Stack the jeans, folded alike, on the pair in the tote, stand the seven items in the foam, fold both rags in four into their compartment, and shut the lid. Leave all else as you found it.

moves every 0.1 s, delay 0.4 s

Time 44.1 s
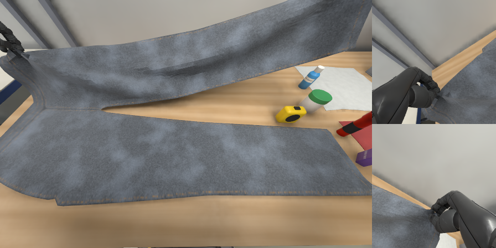C557 R592511349502597524509476597000t519548621i522561626m505554624r487551622l473553609e620519260 L379543343497598521513521403000t515447619i523446625m508442628r487451621l473449609e369534240 E500538

Lt508481486i498517491m502506497
hold
Lr500497500l500497500
Lt507481485m501507496
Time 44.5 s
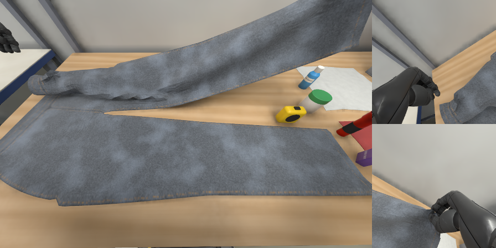C557 R592511349502597524509476597000t519548621i521561626m505554624r487551622l473553609e620519260 L379543343497598521513521403000t513435613i521455621m503454621r487452621l472450609e369534240 E500538

Ll500497500
Lt506484488i498517490m501506497
Lt505491494i499512493m501503499
Lt504497500i500507496m501501500
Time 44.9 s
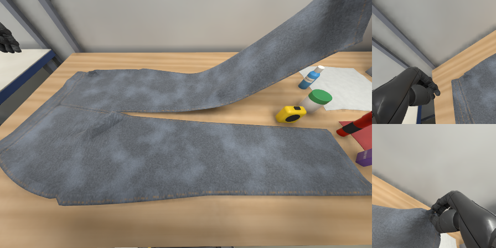C557 R593511349502597524509476597000t519548621i521561626m505554624r487551622l473553609e620519260 L379543343497598521513521403000t514435614i521453623m504453622r487452621l473450609e369534240 E500538

Lt503504504i502503498m501499501
Lt501511508i502499499m501497501
Lt498518510i500494501m500496502
Lt497519509i500494502m500496502
